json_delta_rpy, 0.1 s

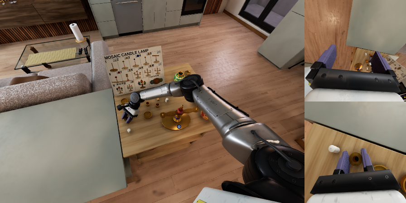R 560 -127 46, -6 70 -71, 100 9 1, 32. L 420 310 445, 0 0 -100, 93 -36 0, 94. Base. Camera 212 -46 749, 40 -36 -84, -66 -75 0

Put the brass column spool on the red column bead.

{"right": {"position": {"x": 0.1, "y": -0.2, "z": 7.1}, "grip": 0.00}}
